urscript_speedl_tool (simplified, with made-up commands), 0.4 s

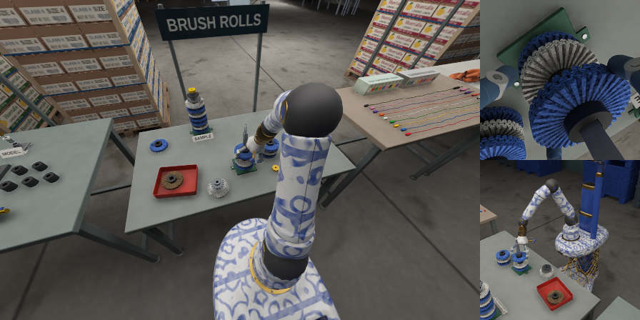R 43 609 546, -29 92 27, -66 -39 64, 103, tips 0 -54 148, 56 24 147, -58 25 147. Base. Head -17 50. Camera 723, 0 77 64, 100 0 0

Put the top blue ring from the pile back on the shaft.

speedl(in_tool([0.000, -0.024, 0.059, 0.00, 0.00, 0.00]), a=5)
rq_move(97)
set_thumb([0.000, 0.000, 0.000])
set_index([0.000, 0.000, 0.000])
set_middle([0.000, 0.000, 0.000])
set_base([0.000, 0.000, 0.000])
set_head([0.00, 0.00])
